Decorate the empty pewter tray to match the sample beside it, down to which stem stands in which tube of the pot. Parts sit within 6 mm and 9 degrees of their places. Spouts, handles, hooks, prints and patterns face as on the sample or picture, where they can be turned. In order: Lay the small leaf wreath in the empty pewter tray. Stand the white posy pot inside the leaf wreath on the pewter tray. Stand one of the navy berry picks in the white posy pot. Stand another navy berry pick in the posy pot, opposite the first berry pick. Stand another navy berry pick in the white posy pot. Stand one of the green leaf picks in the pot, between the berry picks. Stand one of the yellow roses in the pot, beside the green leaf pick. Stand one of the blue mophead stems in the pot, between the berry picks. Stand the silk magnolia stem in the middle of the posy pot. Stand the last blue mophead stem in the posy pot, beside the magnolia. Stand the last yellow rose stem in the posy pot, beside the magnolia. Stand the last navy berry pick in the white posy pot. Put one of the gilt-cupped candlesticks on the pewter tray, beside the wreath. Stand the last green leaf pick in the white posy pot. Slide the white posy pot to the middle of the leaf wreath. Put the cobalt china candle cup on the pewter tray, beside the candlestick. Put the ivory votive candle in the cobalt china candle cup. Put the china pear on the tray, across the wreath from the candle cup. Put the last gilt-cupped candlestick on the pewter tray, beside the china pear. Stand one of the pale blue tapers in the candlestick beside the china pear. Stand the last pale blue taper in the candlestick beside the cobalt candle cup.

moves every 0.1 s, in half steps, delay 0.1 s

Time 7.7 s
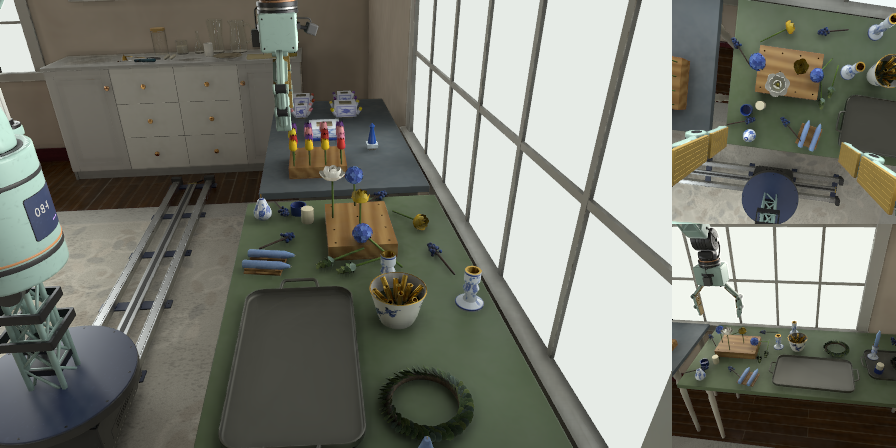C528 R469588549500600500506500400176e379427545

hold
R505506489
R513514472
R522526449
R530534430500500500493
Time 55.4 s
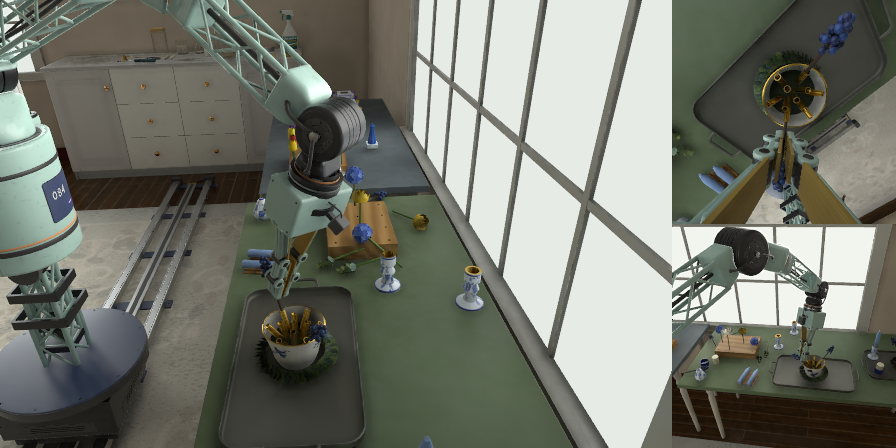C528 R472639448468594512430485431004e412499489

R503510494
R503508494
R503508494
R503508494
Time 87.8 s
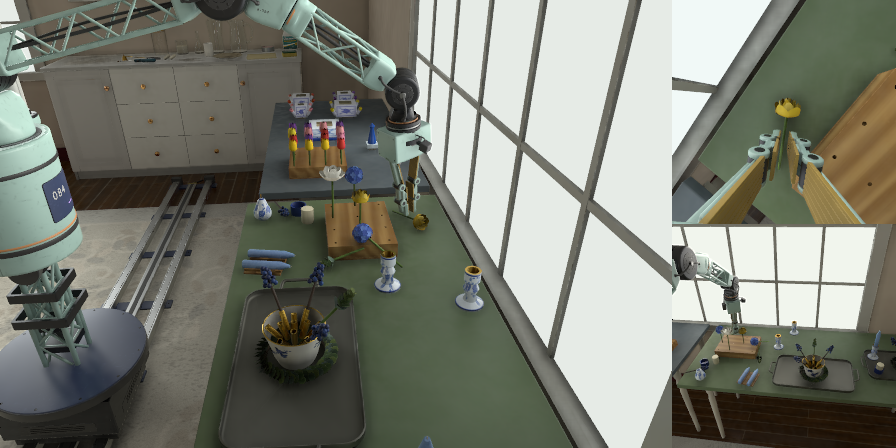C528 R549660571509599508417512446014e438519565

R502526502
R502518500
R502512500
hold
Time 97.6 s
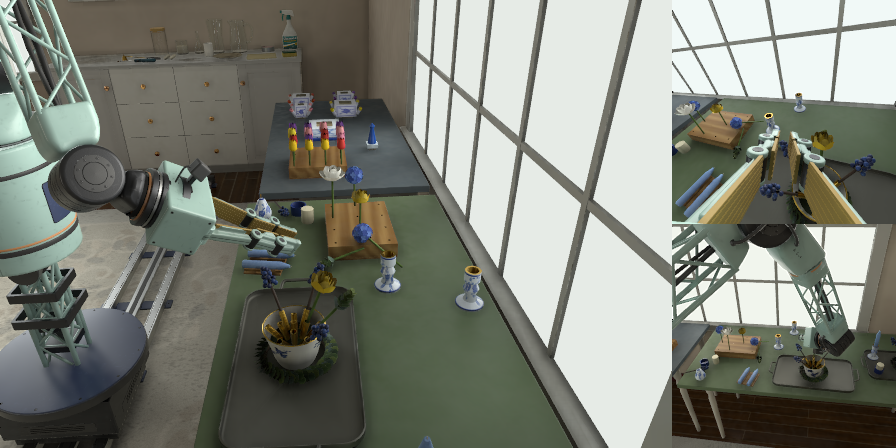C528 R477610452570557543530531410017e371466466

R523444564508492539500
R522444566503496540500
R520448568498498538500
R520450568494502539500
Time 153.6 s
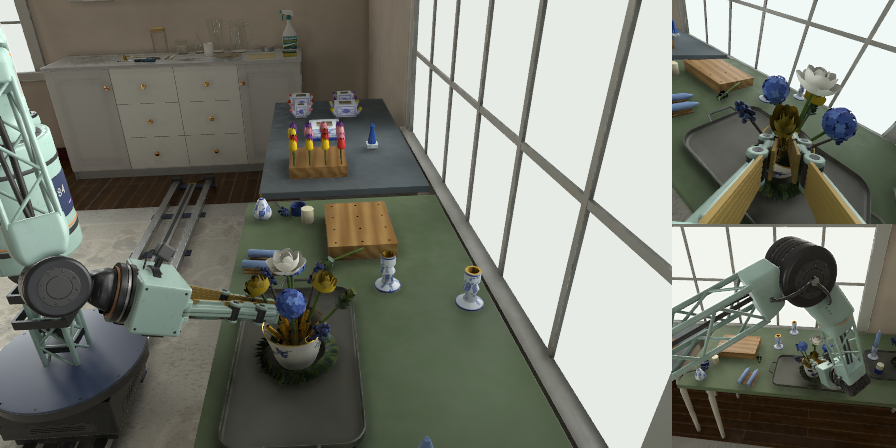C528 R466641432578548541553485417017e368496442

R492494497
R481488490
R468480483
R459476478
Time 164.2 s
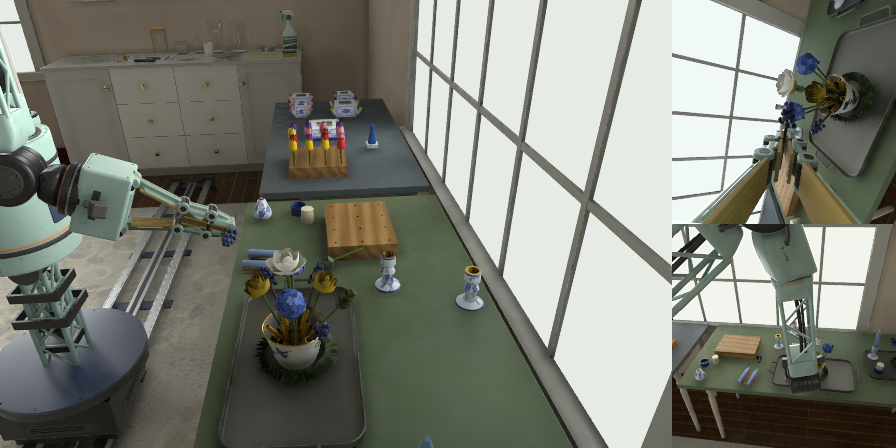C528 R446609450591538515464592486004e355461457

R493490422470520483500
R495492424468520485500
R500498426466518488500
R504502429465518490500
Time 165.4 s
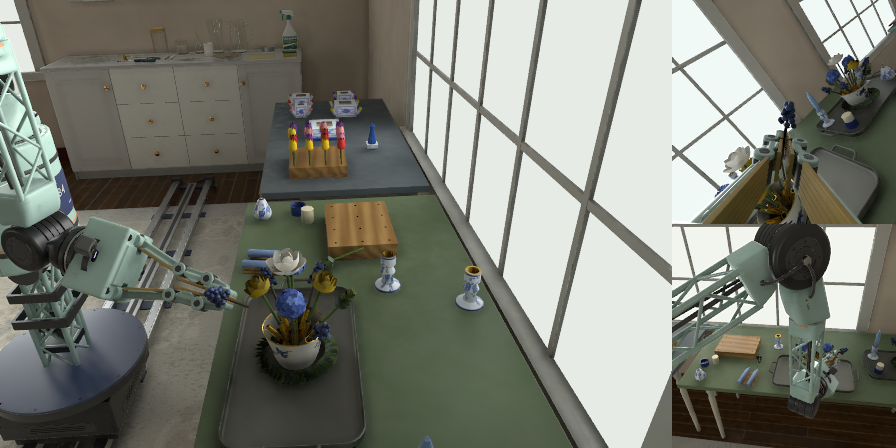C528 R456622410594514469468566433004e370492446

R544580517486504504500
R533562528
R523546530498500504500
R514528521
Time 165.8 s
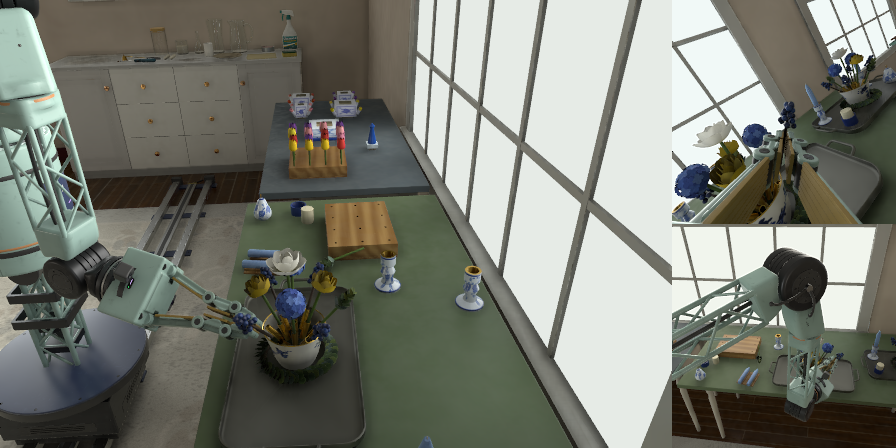C528 R463635414593513466466561429004e380506448

R505512511
R503504506
hold
R502500500
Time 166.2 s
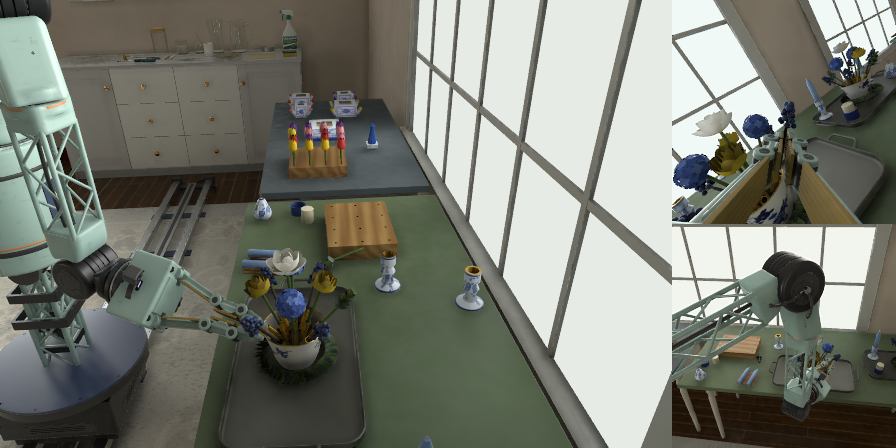C528 R464637416593514467465561429004e381507448

hold
hold
R502502502502498500500
R502504502
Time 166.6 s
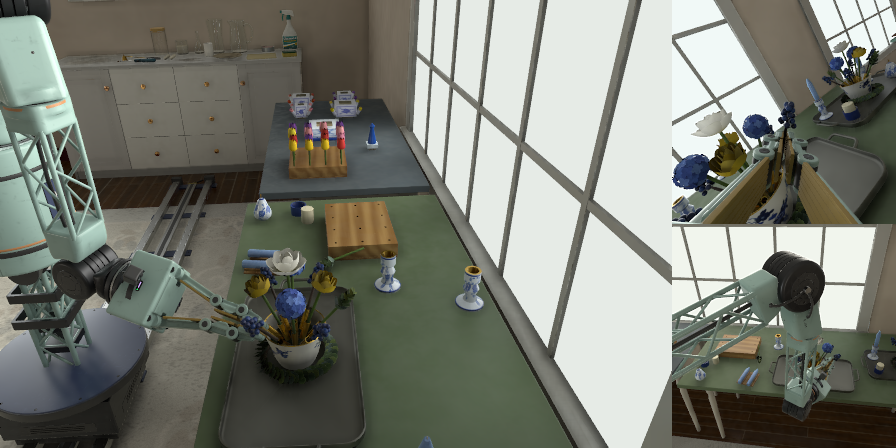C528 R464637416593514467466562429004e381507448

R502506502
R502508504
R503508506
R503508506
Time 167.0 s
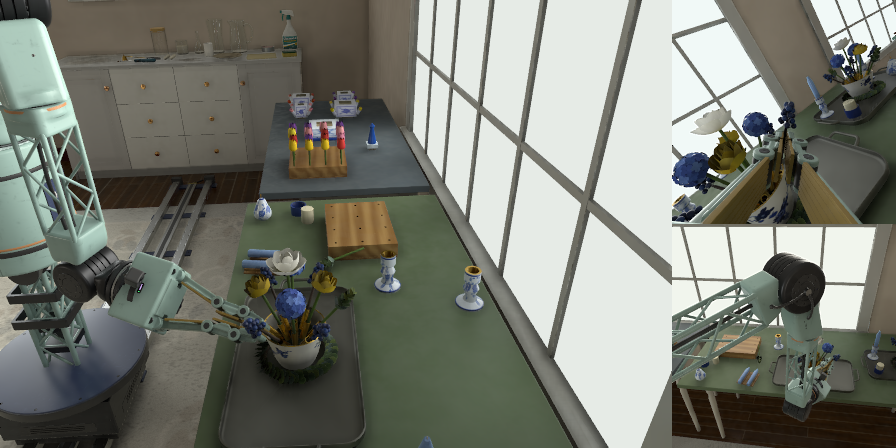C528 R465638416594514468466562429004e382508448

R503508506
R503508506
R503508506
R503508506
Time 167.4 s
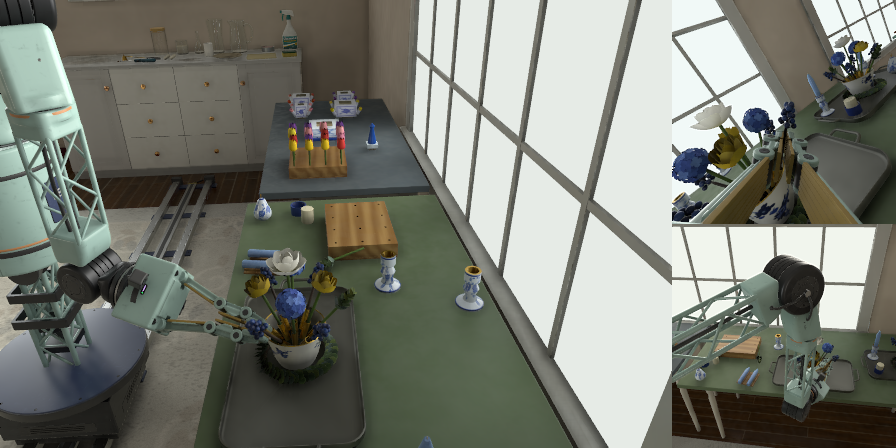C528 R465640417594514468466562429004e383510448

R503510506
R503508506
R503508506
R503508506
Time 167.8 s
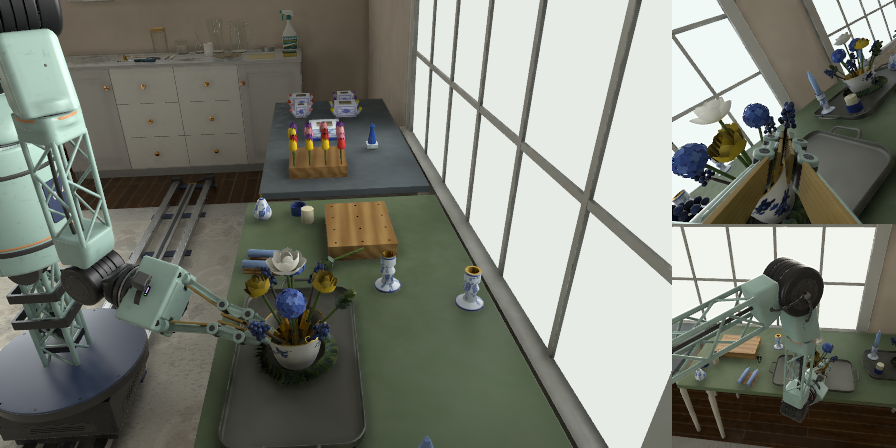C528 R466642419594514468466562429004e384512449

R501510508
R501510508
R503510508
R503510506
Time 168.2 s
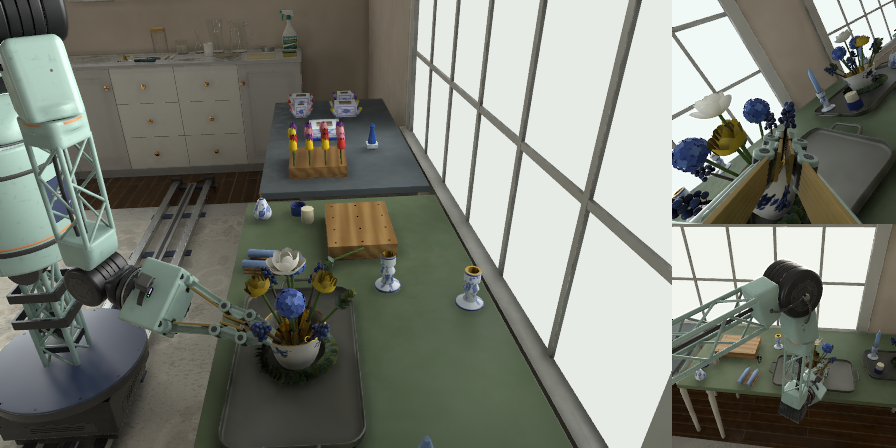C528 R466644420594514468466562429004e386514449

R501510506
R501510506
R503508508500500500511
hold
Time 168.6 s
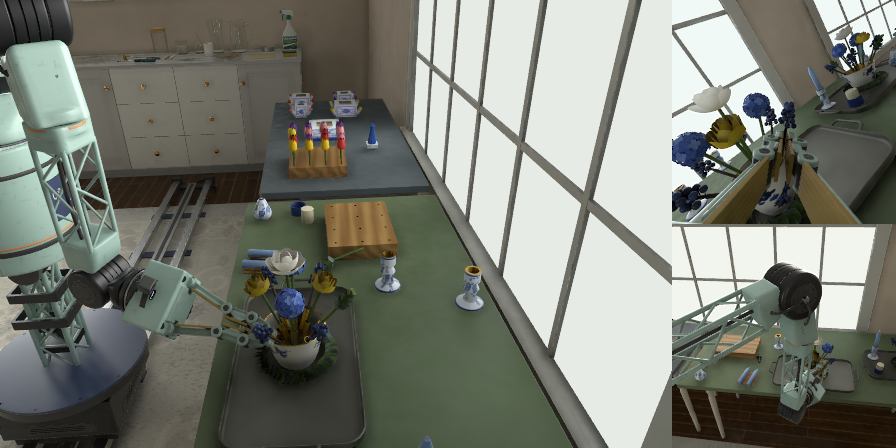C528 R466646421594514468466562429004e387516450

R500500502
hold
hold
hold
R490498503
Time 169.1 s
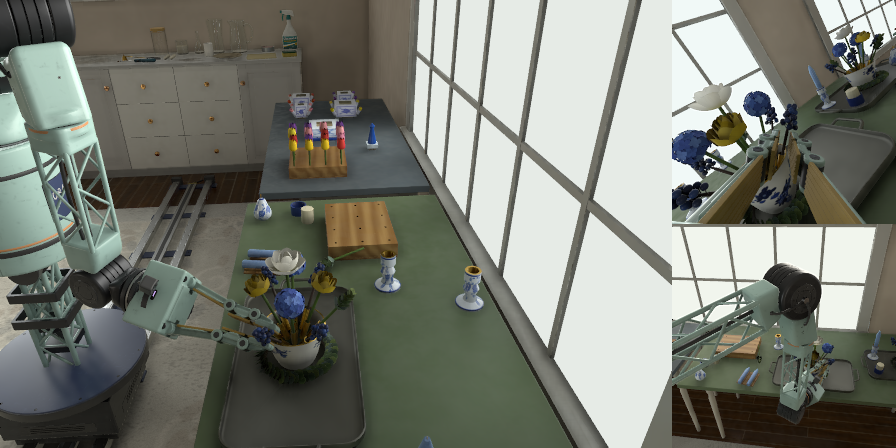C528 R466646422594514468466562429017e387516450

R477496509
R459494515
R448492518502500502500
R430484526510500503500
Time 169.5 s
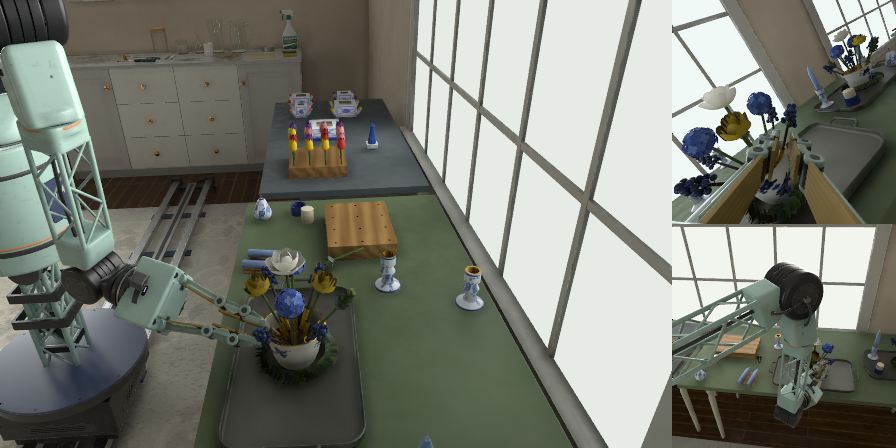C528 R459645424593515467465562430017e384514448

R421476533520498502500
R432464538530494499500
R450456538536490496500
R472450535537486492500
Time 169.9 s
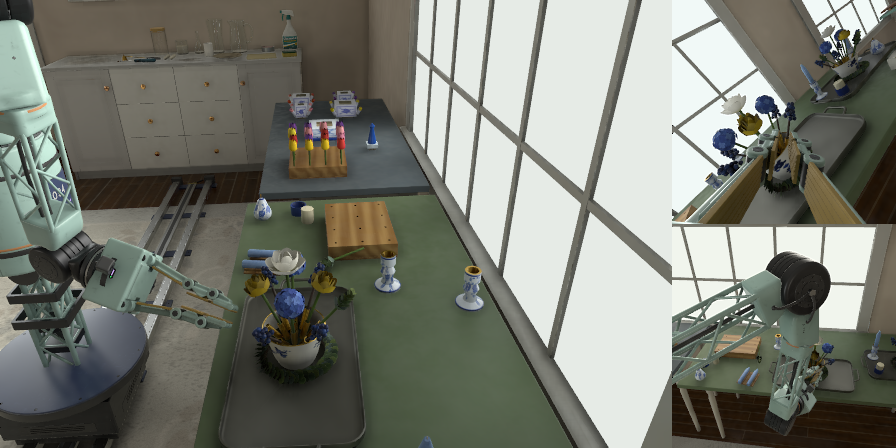C528 R445638432594521473466574442017e374503444

R485450530535482490504
R499450528535478490500
R507448525533476490508
R515446524533474490500
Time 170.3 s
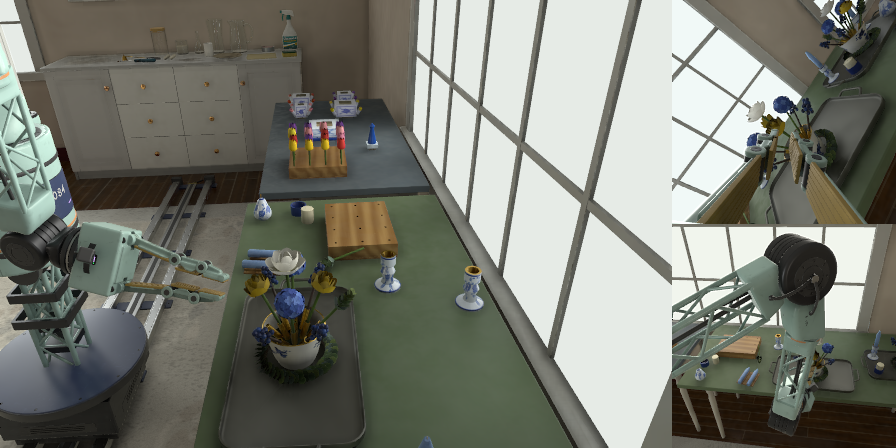C528 R444627438597520489477588459025e365493442

R521446524531472492504
R525444523530470495500
R531444525526468497504
R535444526524466501500
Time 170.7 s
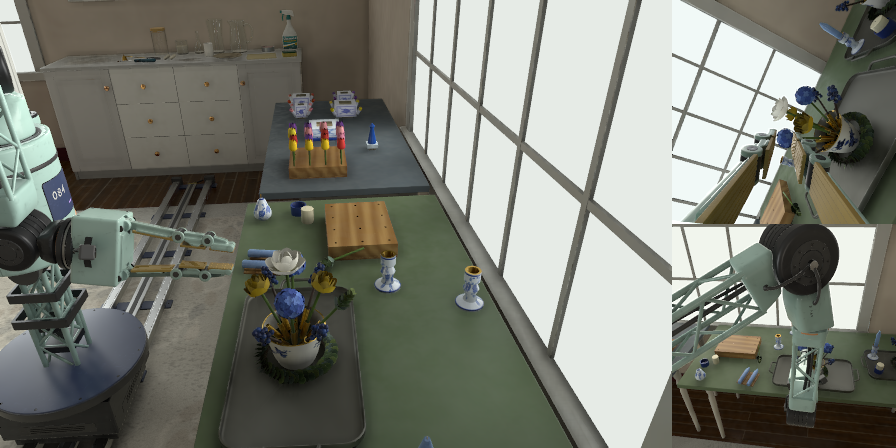C528 R449616443598516511487596475033e360485443

R539446528521464504504
R543452527517464508500
R548458529513464513504
R552464528508464517500
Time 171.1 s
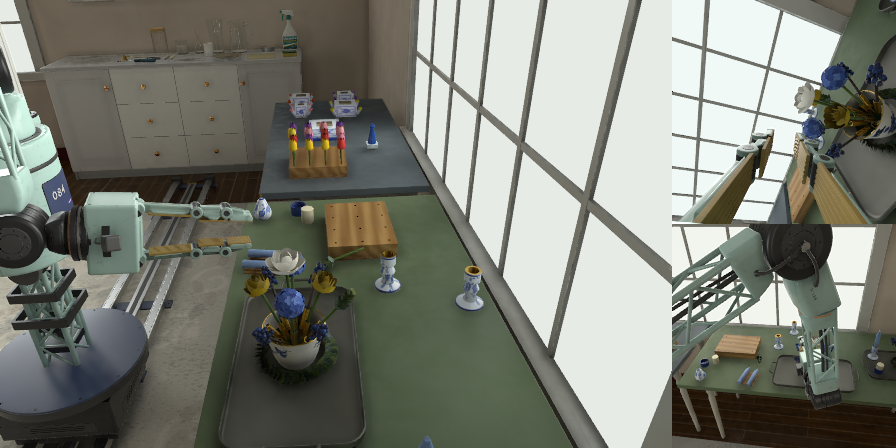C528 R458606450591519538486598485041e360478448

R554468528504466520504
R556478530500468522500
R558484532497470523504
R562492529495474525500
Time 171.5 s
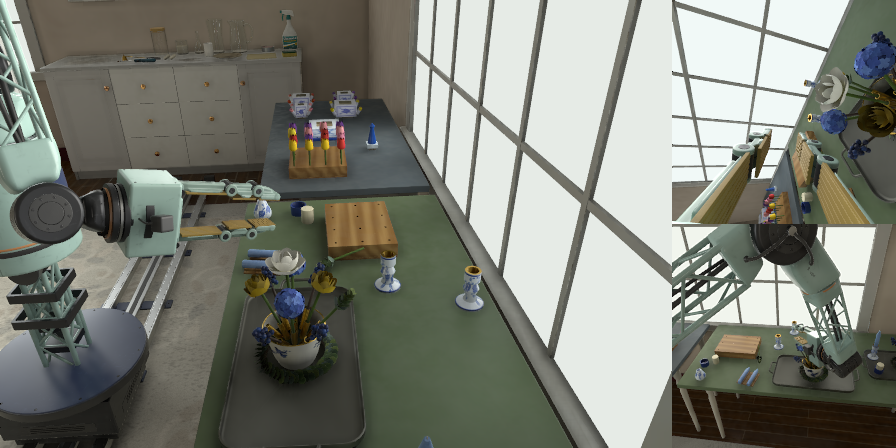C528 R469601456575531559475595481049e367474455

R561496527491478527504
R559502527487480530500
R559506527485484530503
R561510525483488530500
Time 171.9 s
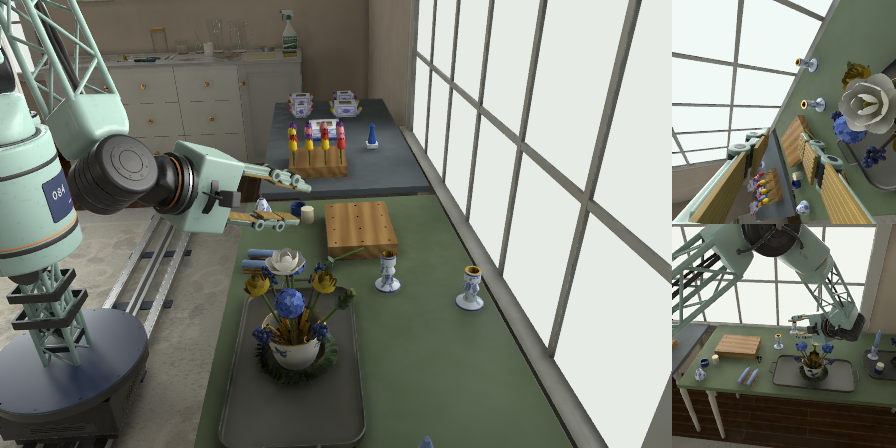C528 R482601462555550567459586469056e378474464

R561514525481490530500
R559516527477492531500
R559520527475494531500
R558520530473498529500
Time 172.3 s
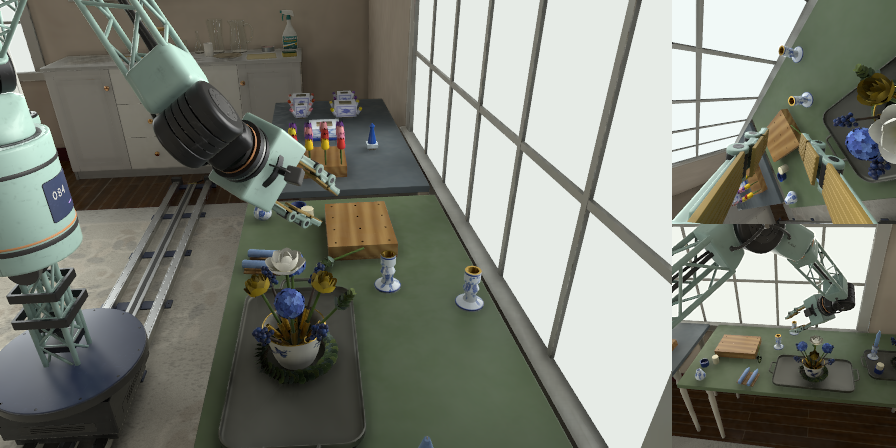C528 R494604467536570562444569454056e389476475

R558524530473502527500
R556524530471504525500
R556526530469504526500
R556530534466506524500
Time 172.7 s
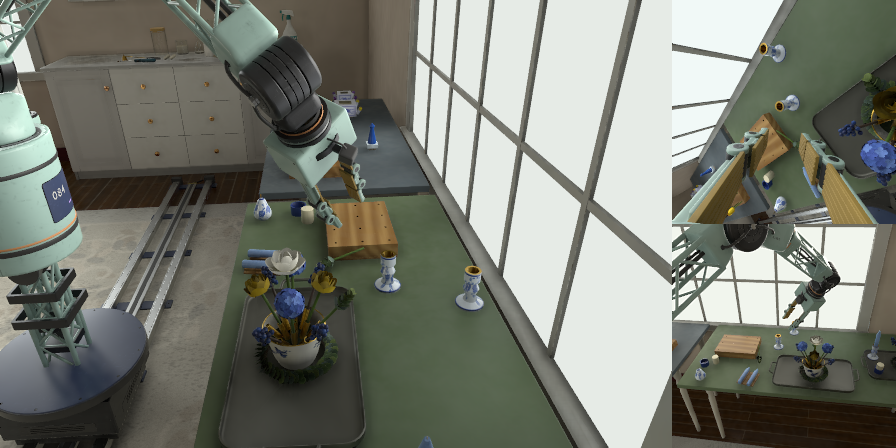C528 R506609472520586546432547443056e401480489

R554532536466508522500
R549536539466510520500
R547542539464512518500
R543548545464512516500
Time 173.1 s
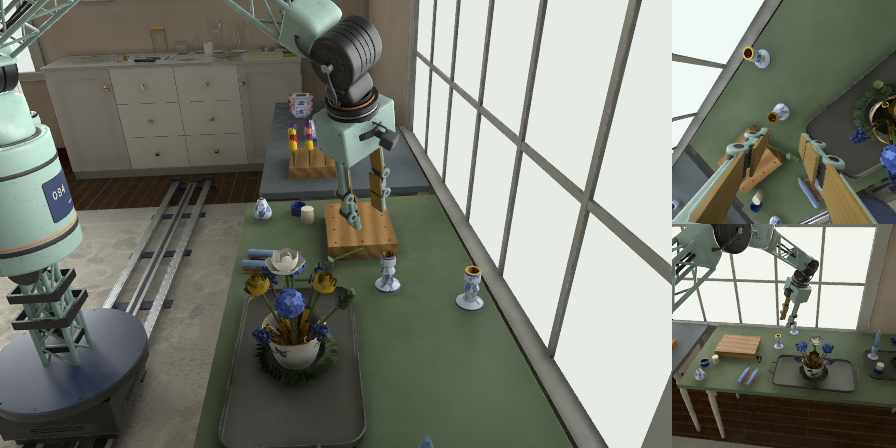C528 R517616480508597524423522440056e412485504

R542558550463510514500
R540568552469508510500
R536568550475504507500
R524562537484502504500
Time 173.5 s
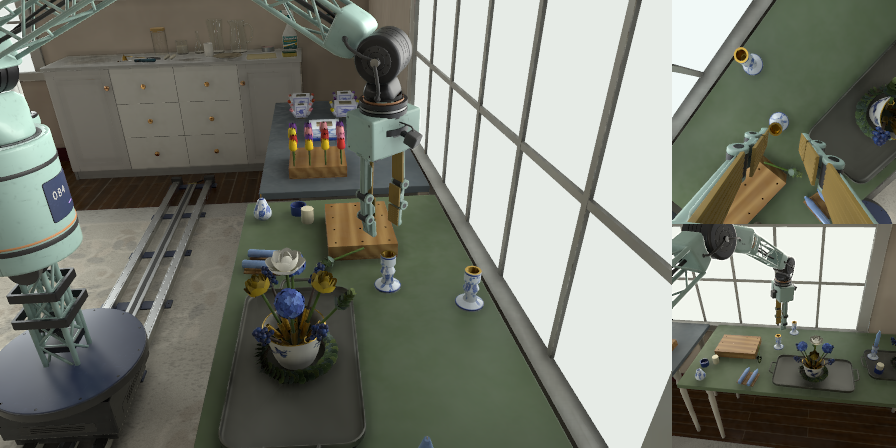C528 R525628490500600503418502442056e423494519

R517550524492500501500
R505532509
R500516504
hold
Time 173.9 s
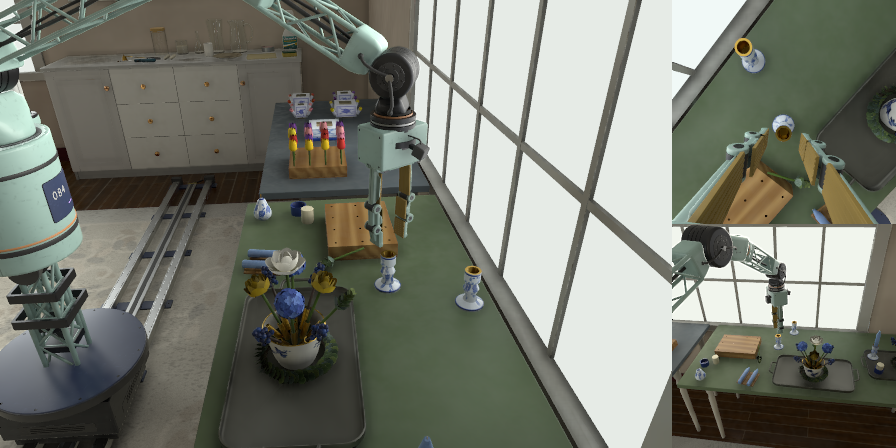C528 R528635493499600500418499442056e426499523

hold
hold
hold
R502512500
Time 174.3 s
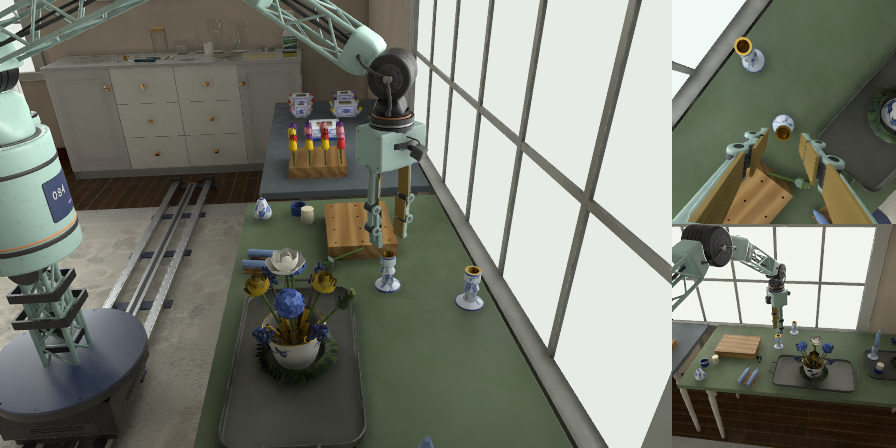C528 R527636493500600500418500442056e426499523

R504526500
R504538500
R502542500
R500538500
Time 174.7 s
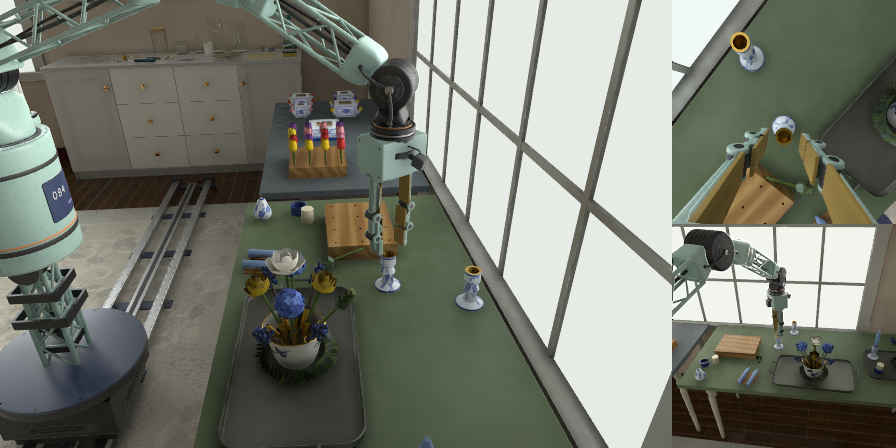C528 R528642493500600500418500442056e427504522

R500534500
R500528500
R500522500
R500516500
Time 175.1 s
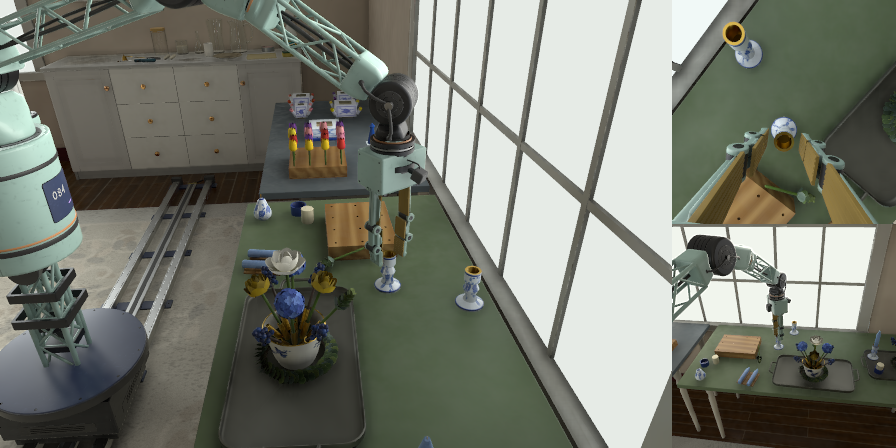C528 R528649493500600500418500442056e429508522

R500510500
hold
hold
R500500500500500500470
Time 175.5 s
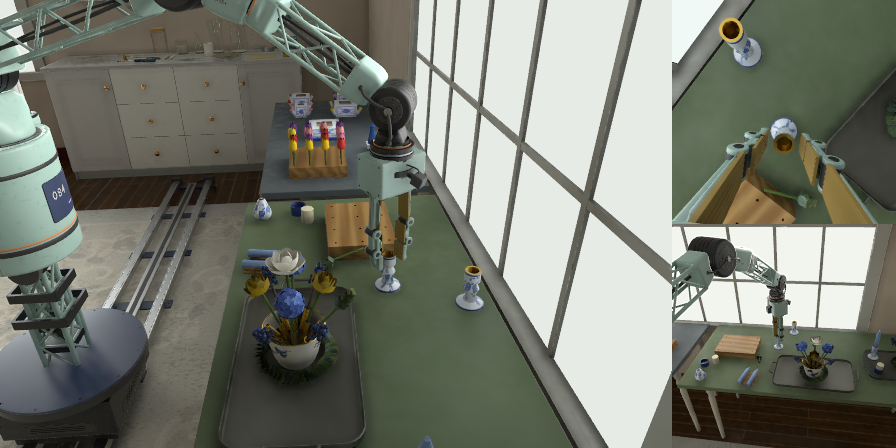C528 R528650493500600500418500442056e429508522

hold
hold
hold
hold
hold
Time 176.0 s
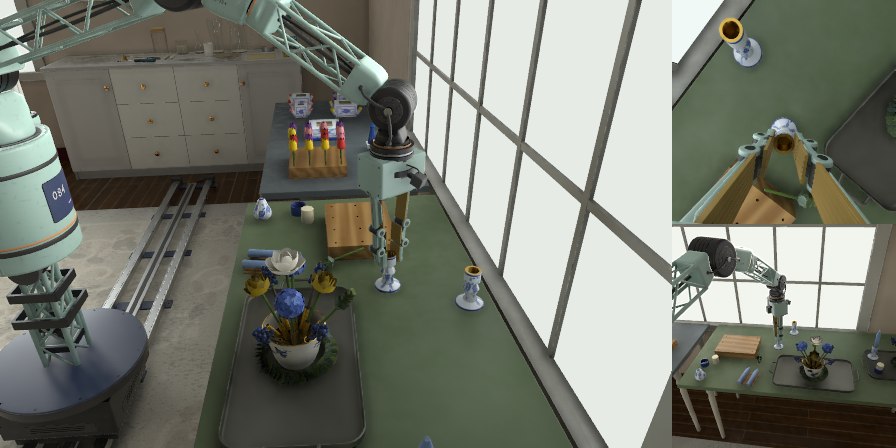C528 R528650493500600500418500442032e429508522

hold
hold
R500488500
R498476498
R491462495500498500500
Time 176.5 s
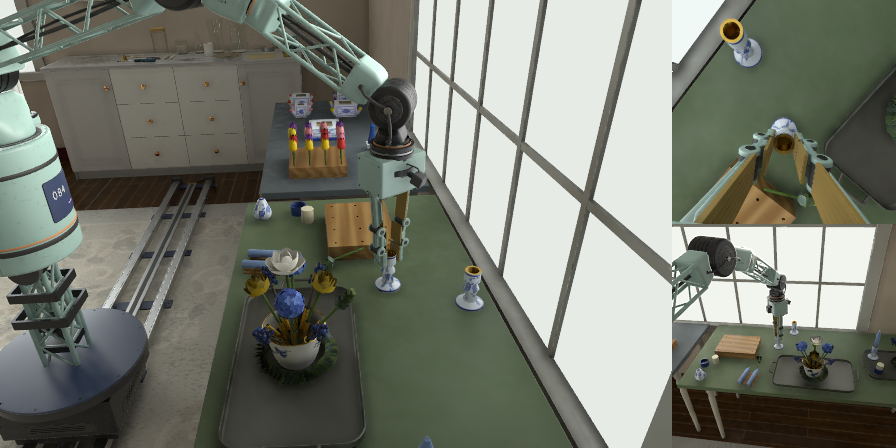C528 R528648493500600500418500442032e428507522

R483458492500496500500
R462456484502492500500
R443460474500488502500
R424468464500484502500
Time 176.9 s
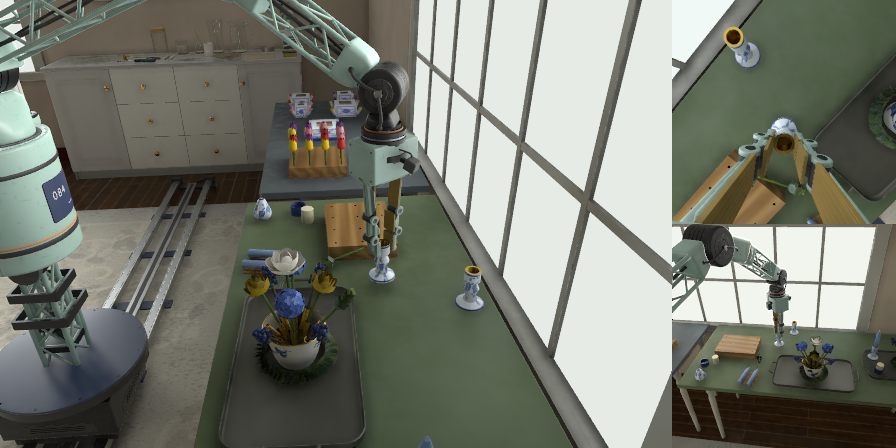C528 R521639489501600500422501438032e423494520

R413480460500482504500
R408494456500482504500
R413504458500484504500
R423516462500490504500
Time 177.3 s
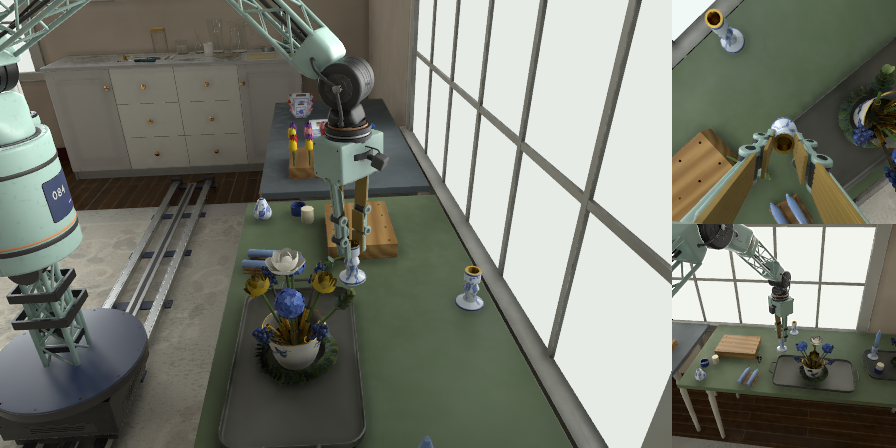C528 R502638481502600500430501428032e414480514

R436522469
R459528478
R477528489
R491520495
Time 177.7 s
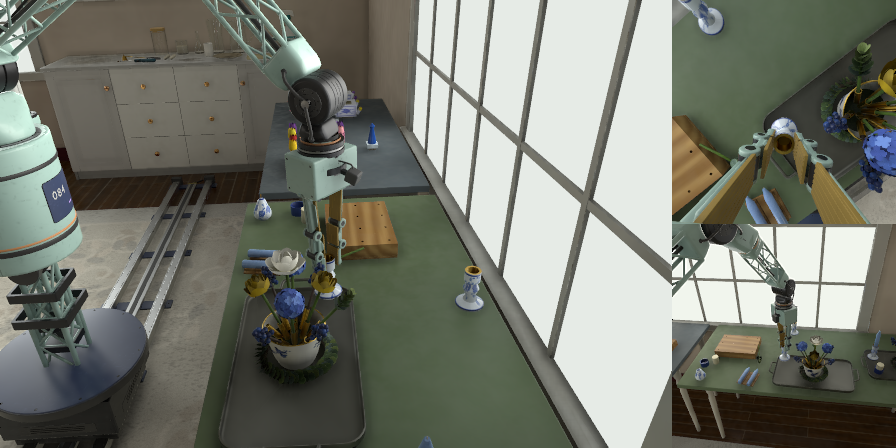C528 R493643476500600500432501427032e412479510

R498512498
hold
hold
hold
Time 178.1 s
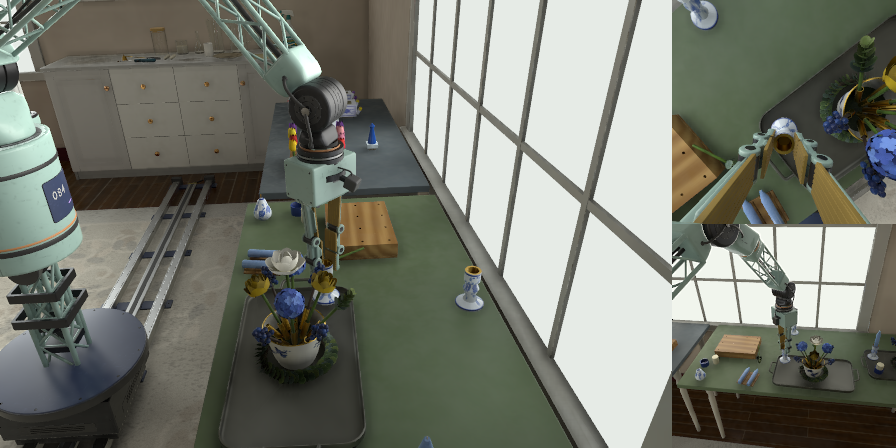C528 R492644476500600500432500427032e412480510

R502508500
R502518498500498500500
R502522498
R500518500
R500510500
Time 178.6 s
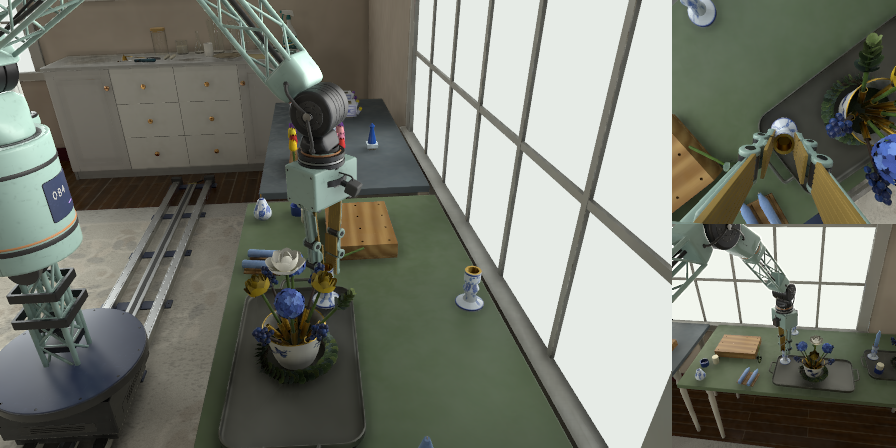C528 R493648475499600500432500426032e413483509

R500506500500500500518
hold
hold
hold
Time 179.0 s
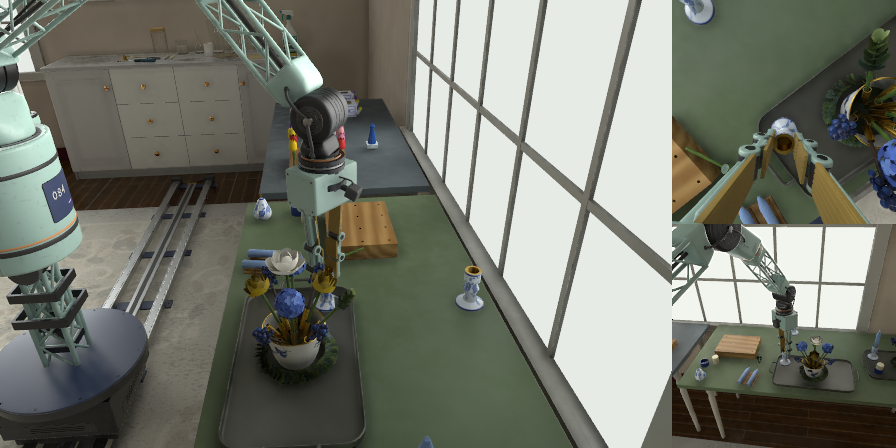C528 R493649475500600500432500426041e414484509

hold
hold
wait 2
R500490500
R500476500
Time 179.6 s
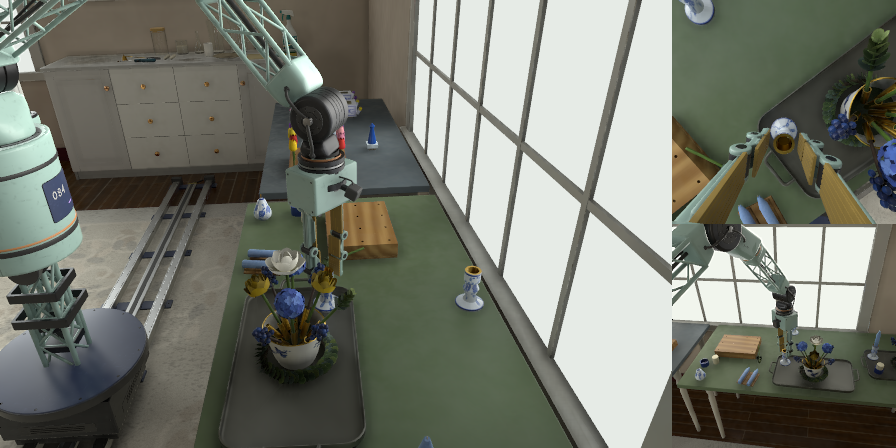C528 R493648475500600500432500426051e413483509

R500460500
R500448500
R500432500500500500500
R500416500
